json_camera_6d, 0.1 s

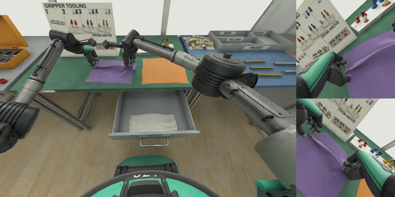R -134 -203 610, -14 59 80, -24 -80 55, 0, tips 14 44 122, 21 54 126, 4 53 125, -13 48 122, -28 50 109. L -330 -215 615, -1 58 81, 2 81 -58, 27, tips 15 -26 124, 21 -68 126, 4 -68 125, -12 -68 122, -28 -70 110. Base. Head -3 46. Camera 1248, 1 -57 -82
{"right": {"position": [-0.134, -0.203, 0.610], "rotation": [-0.962, 0.115, -0.248, -0.237, -0.803, 0.547], "gripper": 0.000, "thumb": [0.014, 0.044, 0.122], "index": [0.021, 0.054, 0.126], "middle": [0.004, 0.053, 0.125], "ring": [-0.013, 0.048, 0.122], "little": [-0.028, 0.050, 0.109]}, "left": {"position": [-0.330, -0.215, 0.615], "rotation": [1.000, -0.014, 0.021, 0.024, 0.813, -0.581], "gripper": 0.027, "thumb": [0.015, -0.026, 0.124], "index": [0.021, -0.068, 0.126], "middle": [0.004, -0.068, 0.125], "ring": [-0.012, -0.068, 0.122], "little": [-0.028, -0.070, 0.110]}, "base": [0.000, 0.000, 0.000], "head": [-0.050, 0.799]}

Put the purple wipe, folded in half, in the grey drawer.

{"right": {"position": [-0.134, -0.203, 0.610], "rotation": [-0.962, 0.115, -0.249, -0.237, -0.802, 0.548], "gripper": 0.000, "thumb": [0.018, 0.067, 0.111], "index": [0.020, 0.038, 0.119], "middle": [0.005, 0.047, 0.122], "ring": [-0.013, 0.049, 0.122], "little": [-0.028, 0.050, 0.109]}, "left": {"position": [-0.330, -0.218, 0.625], "rotation": [1.000, -0.021, 0.022, 0.030, 0.821, -0.570], "gripper": 0.028, "thumb": [0.015, -0.025, 0.124], "index": [0.021, -0.068, 0.126], "middle": [0.004, -0.069, 0.126], "ring": [-0.012, -0.069, 0.122], "little": [-0.028, -0.071, 0.110]}, "base": [0.000, 0.000, 0.000], "head": [-0.051, 0.799]}
